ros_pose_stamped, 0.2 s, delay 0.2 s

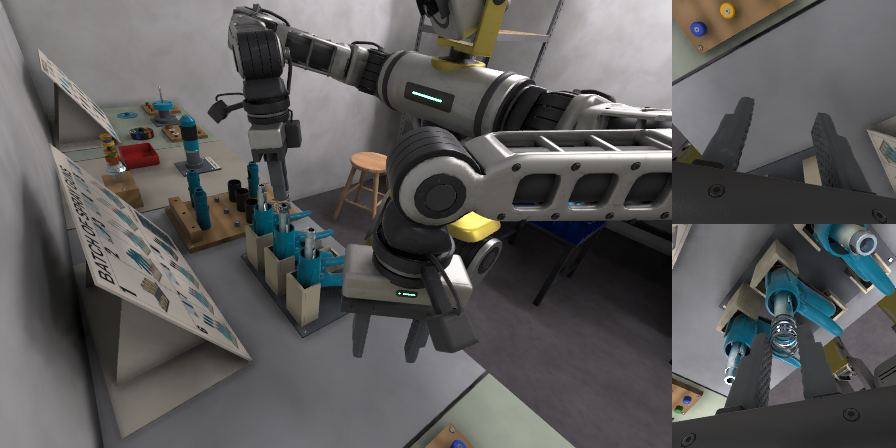R 418 -31 217, -11 9 -99, -60 -80 -1, 22. L 468 290 184, 0 0 -100, 76 -65 0, 48. Base. Camera 672 426 497, -54 -63 -56, -80 60 8
right_pose: {position: {x: 0.4183, y: -0.0314, z: 0.2174}, orientation: {x: -0.947, y: 0.313, z: 0.067, w: 0.025}}
right_gripper: {position: 0.0218}
left_pose: {position: {x: 0.4684, y: 0.2898, z: 0.1839}, orientation: {x: 0.908, y: 0.420, z: -0.001, w: 0.000}}
left_gripper: {position: 0.0477}
base: {forward: 0.0000, left: 0.0000, turn_left: 0.000}

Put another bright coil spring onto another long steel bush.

right_pose: {position: {x: 0.4208, y: -0.0317, z: 0.2112}, orientation: {x: -0.954, y: 0.290, z: 0.072, w: 0.026}}
right_gripper: {position: 0.0120}
left_pose: {position: {x: 0.4685, y: 0.2900, z: 0.1836}, orientation: {x: 0.908, y: 0.420, z: -0.001, w: 0.000}}
base: {forward: -0.0002, left: 0.0000, turn_left: 0.000}
